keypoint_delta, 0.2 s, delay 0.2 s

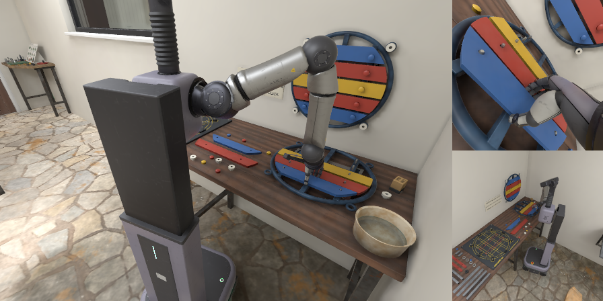R 331 546 698, 1 100 1, 63 -1 78, 53, tips 13 5 104, 17 71 105, 4 72 105, -11 72 102. Base. Camera 594, 0 51 86, 100 0 0

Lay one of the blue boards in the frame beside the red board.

R502505501492500492502502504t500495500i500504500m500505500r500504500 B500500500
